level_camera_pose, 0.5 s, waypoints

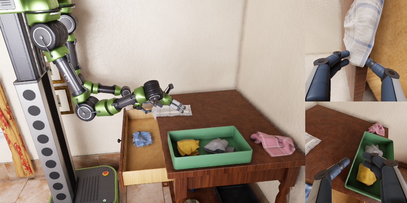R 113 565 1070, 74 64 21, 43 -21 -88, 30, tips 0 -24 146, 12 23 147, -12 23 147. L -35 776 1504, 95 31 -1, -31 95 0, 30, tips 0 23 144, 12 -23 146, -12 -24 146. Base. Camera 1542, -2 43 90, 100 5 0
R528641517574564521543479412030t500500500i500500500m500500500 L491694626595531499469595500030t500500500i500500500m500500500 B500500500

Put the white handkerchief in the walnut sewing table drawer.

L490692625595531499469595500030t500500501m500502501
